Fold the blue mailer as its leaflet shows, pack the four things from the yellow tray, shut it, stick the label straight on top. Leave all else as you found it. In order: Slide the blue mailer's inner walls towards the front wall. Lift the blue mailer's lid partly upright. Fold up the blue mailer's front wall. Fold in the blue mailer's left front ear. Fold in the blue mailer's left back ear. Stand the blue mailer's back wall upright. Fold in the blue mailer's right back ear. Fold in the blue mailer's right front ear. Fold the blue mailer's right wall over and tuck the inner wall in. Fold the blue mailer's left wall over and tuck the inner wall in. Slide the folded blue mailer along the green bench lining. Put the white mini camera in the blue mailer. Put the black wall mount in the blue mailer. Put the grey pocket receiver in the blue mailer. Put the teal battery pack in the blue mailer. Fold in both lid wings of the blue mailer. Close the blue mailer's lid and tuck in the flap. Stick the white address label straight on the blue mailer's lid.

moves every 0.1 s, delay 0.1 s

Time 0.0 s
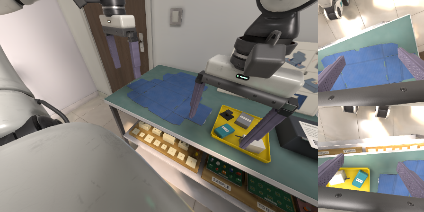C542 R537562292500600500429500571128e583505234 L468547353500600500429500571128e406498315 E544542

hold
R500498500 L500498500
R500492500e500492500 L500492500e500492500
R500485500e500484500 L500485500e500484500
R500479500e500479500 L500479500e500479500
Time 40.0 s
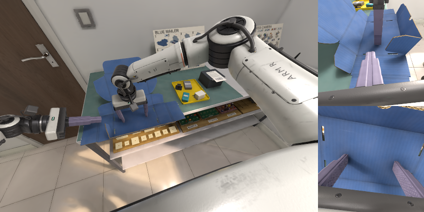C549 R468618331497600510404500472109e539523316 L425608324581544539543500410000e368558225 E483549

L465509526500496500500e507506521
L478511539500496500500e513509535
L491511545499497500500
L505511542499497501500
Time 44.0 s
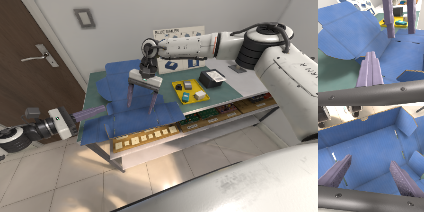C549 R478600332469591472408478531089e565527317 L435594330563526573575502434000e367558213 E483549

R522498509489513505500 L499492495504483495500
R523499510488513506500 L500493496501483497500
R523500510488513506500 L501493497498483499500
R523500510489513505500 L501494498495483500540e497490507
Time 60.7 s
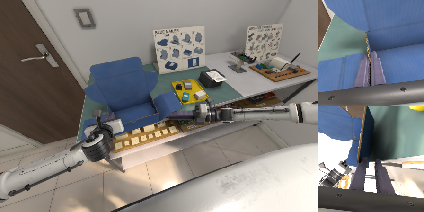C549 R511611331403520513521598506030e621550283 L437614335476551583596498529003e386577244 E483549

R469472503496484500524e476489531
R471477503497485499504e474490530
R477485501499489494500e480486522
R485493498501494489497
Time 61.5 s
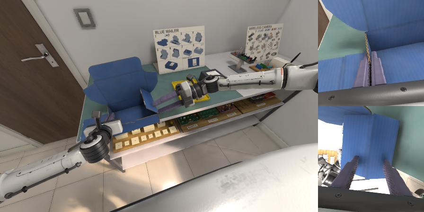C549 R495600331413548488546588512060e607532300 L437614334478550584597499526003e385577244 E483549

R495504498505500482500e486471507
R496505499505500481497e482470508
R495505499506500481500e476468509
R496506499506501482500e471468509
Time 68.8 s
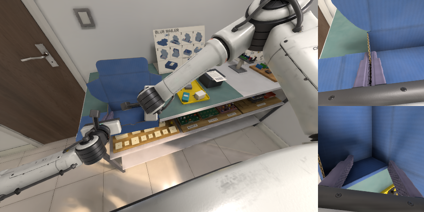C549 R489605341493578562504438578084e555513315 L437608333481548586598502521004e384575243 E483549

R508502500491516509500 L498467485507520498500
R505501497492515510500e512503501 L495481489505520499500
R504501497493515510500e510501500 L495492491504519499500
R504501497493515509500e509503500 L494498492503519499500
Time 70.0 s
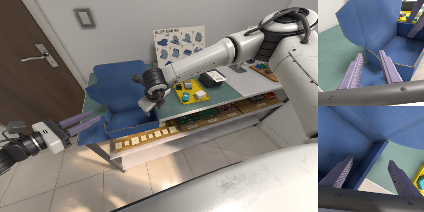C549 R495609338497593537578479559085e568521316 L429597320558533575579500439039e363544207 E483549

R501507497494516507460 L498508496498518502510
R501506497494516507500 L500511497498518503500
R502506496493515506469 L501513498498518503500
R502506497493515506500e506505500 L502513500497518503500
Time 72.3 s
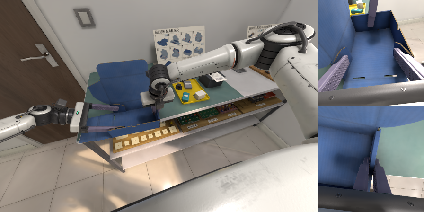C549 R495613336494597525597500525010e572526316 L450609325587543523526500403109e372548243 E483549

L467501492500500501460
L469501491499499500460
L477500490495496495460
L484500490491492491460
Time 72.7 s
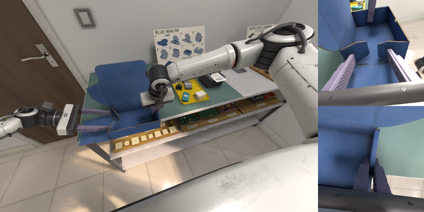C549 R495613336493597525597500526009e572526316 L437609321587543524527498404069e370548237 E483549

L487500489489490490460
L489500488489490490460
L492501487488491489500
L494501487488491489460
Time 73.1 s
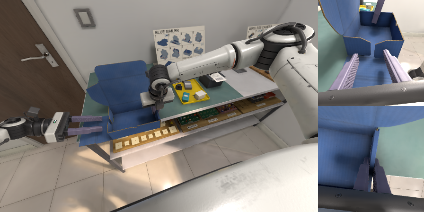C549 R495613336493597525597500526009e572526316 L431609317589534530539477411038e367550229 E483549

L497501486489490490471
L499501485489490490500
L500502485488490489500
L500502484488491489500
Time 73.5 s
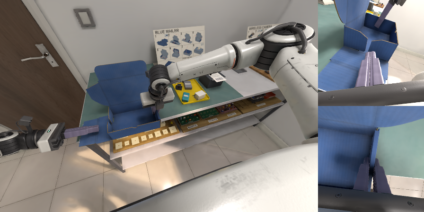C549 R495613336493597525597500526009e572526316 L430609311589528537546458422000e366550223 E483549

L500501483489491490500
L501501483489490490500
L501502484489490490500
L501502484489491490500
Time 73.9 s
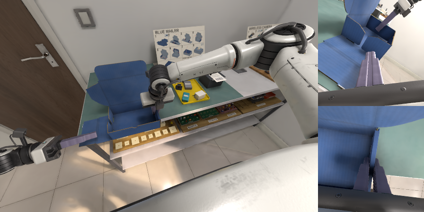C549 R495613336493597525596500526009e572526316 L430610303586521547548435441000e364549211 E483549

L501502484488491489500
L500503485488490489500
L500505488489490490500
L501507490489491490500
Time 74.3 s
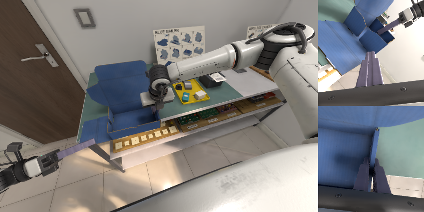C549 R495613336493597525596500526009e572526316 L430611296581517557544419461000e364548204 E483549

L501510492489491490500
L500512494489490489500
L500514496488490489500e500501501
L500514499488491490500
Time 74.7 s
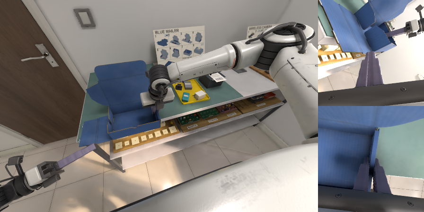C549 R495613336493597525596500526009e572526316 L430616293574516565534408483000e364549202 E483549

L500513502489491490500
L500513505489491490500
L497511519493493494500
L495508531496496497500
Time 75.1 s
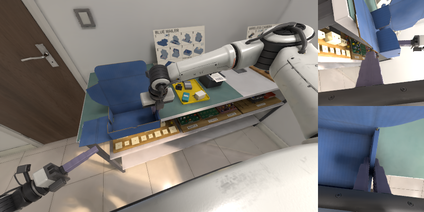C549 R495613336493597525596500526009e572526316 L430621294568517572523403501000e365551203 E483549

L496505522
L498501508
hold
hold
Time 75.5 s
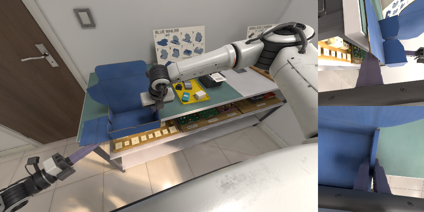C549 R495613336493597525597500526009e572526316 L429623302566518573520402506000e365554208 E483549

L503500492505504504500
L505500483510509509500
L505501480511510510500
L505500481511510510500
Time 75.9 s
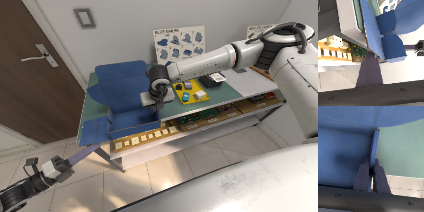C549 R495613336493597525597500526009e572526316 L430623298570516569528404494000e365553207 E483549

L505497484511510510500
L504494487511510510500
L503490491512510510500
L502486494512510510500
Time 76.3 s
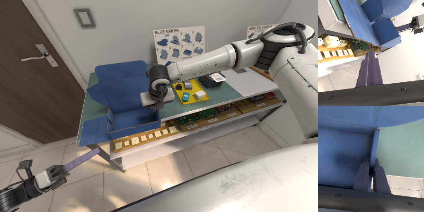C549 R495613336493597525597500526009e572526316 L432621291578516561540412473000e365551205 E483549

L501482498511510510500
L500481500511509510500
L500482502511509510500
L500484504511510510500
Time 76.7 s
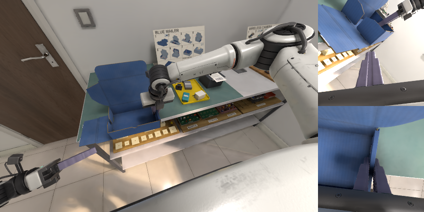C549 R495613336493597525597500526009e572526316 L432615290583518553546424454000e364548203 E483549

L499487507511510510500
L499492511511510510500
L498496516511510510500
L499498519511510510500e500502523
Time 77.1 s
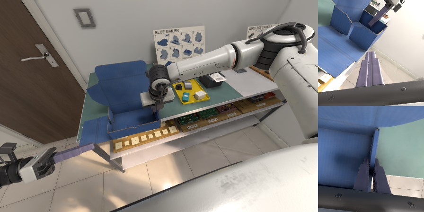C549 R495613336493597525597500526009e572526316 L432609294587523543548443433000e364547208 E483549

L498500520511509510500e500499525
L498500520511509510540e501500523
L498500520511510510540
L498500520512510510540
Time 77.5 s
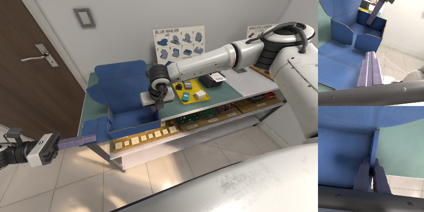C549 R495613336493597525597500526009e572526316 L431608303589530534544464418000e365548218 E483549

L498501520512509510540
L498501520511509510540
L498500519511509510528
L501500519511509510500
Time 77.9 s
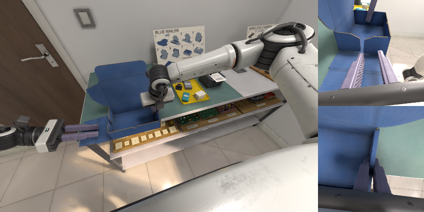C549 R495613336493597525596500526009e572526316 L430609311589537527534485407049e367548228 E483549

L510500518508507508500
L520500518506505505540
L528501515503502503540
L533501512501500501539e505497514
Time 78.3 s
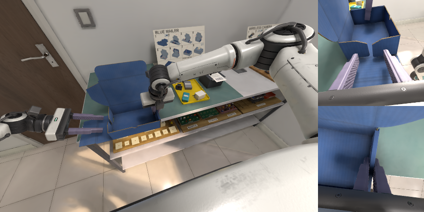C549 R495613336493597525596500526009e572526316 L436609319587543523525500403081e370549237 E483549

L535500510
L534499509
L522500506
L507500502
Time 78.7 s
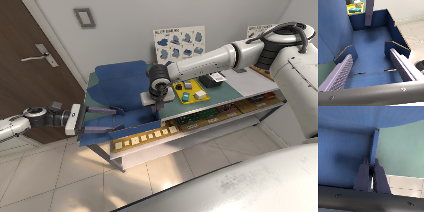C549 R496613336494597525597500526009e572526316 L449609323587544523525500403100e372548241 E483549

hold
hold
hold
hold
hold
hold
hold
hold
L500500500
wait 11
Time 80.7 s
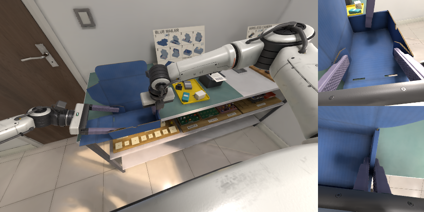C549 R496613336494597525597499526009e572526316 L451609323587544523526500403109e372548242 E483549

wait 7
L487500496500500500490
L474500493500500500490
L468501491500500500460
L470501491499500499460
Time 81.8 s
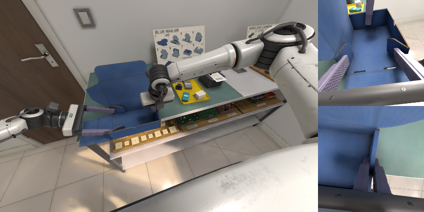C549 R495613336493597525597500526009e572526316 L442609321587544523526500403104e370548238 E483549

L477500491495496496460
L484500491490492492460
L487500489488490490460
L488501488488490489460
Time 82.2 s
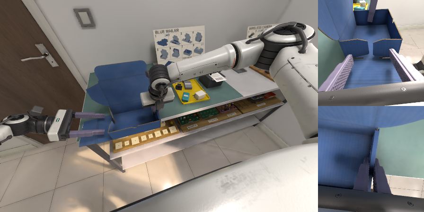C549 R495613335493597525596500526009e572526316 L433609316588538527535485407066e368549231 E483549

L492501488488490489460
L495501487488490489460e496499484
L497501486489491490473
L498501485489491490500
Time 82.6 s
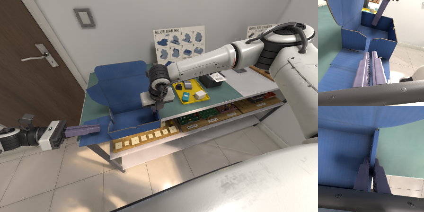C549 R495613336493597525596500526009e572526316 L431609311589529534544463418000e366549224 E483549

L500502484488490489500
L500501484488490489500
L500501484488490490500
L501502483489490490500
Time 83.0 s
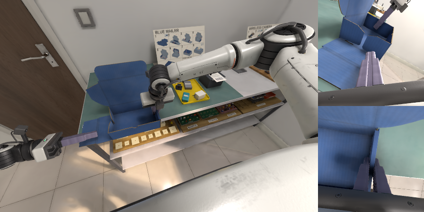C549 R495613336493597525596500526009e572526316 L430610303587523543548442435000e364549215 E483549

L501502483489491489500
L500502484488491489500
L500502485488490490500
L501503485488490490500
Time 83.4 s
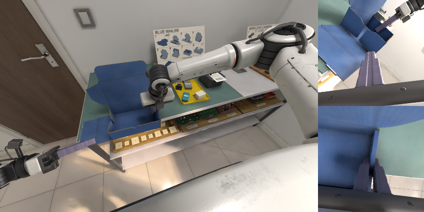C549 R495613335493597525596500526009e572526316 L430611296583518553546424454000e364548206 E483549

L501505487489491490500
L500508490489491490500
L500511492488490489500
L501512494488490489500
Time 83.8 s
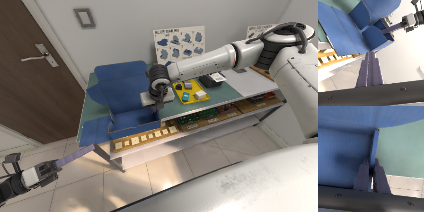C549 R495613336493597525596500526009e572526316 L430614291577516562538411476000e364548201 E483549

L501514497489490490500
L499515500489490490500
L499513502488491490500
L499512507489491491500
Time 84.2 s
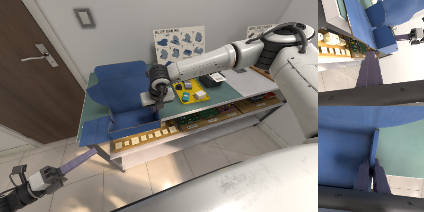C549 R495613336493597525596500526009e572526316 L430619291570516569527404495000e364549201 E483549

L497510523493494494500e500508517
L494507536
L495504528
hold
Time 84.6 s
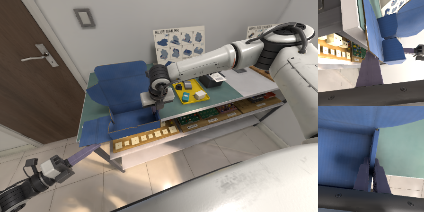C549 R495613335493597525597500526009e572526316 L429623302567517572520402505000e365554209 E483549

L499499501500499500500
hold
hold
L501487501499504500510
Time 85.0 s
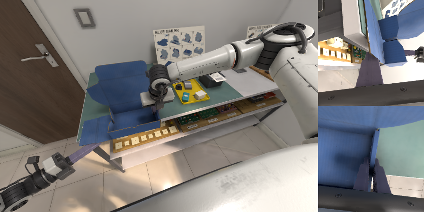C549 R495613336493597525597500526009e572526316 L429623302567517573520402505000e365554209 E483549

L504473503498508500528
L508469510498513499500
L513471516497516498540
L519470519497517498531
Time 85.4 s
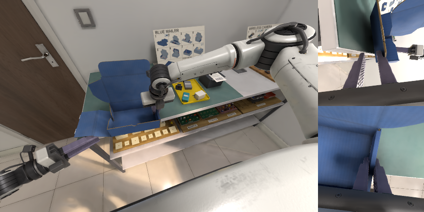C549 R496612336492597525597501525012e573526316 L430612305577520560521402506046e364548211 E483549

L524468523498517498517
L528467528500516497500
R503502502 L534467532502515497497e507493548
L523486514498510504500
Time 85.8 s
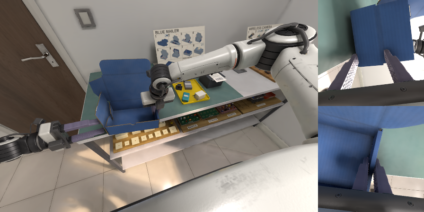C549 R495613336492597525597501526010e573526316 L439601312588523541522403507063e365545221 E483549

R499500499 L510493504497504510497
L507498501497502514500
L507501502496501517500
L506503502495500518500
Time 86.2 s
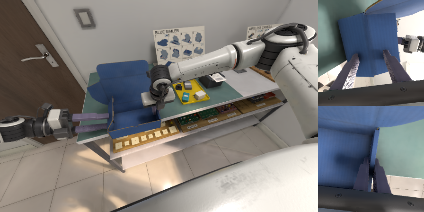C549 R496613336492597525596501526009e573526316 L444600315585543532542410511059e367534231 E483549

L505503501495499518495e504474507
L504504501495499518500e506477510
L504505501495500519497e509475515
L503505501495500519500e512473518
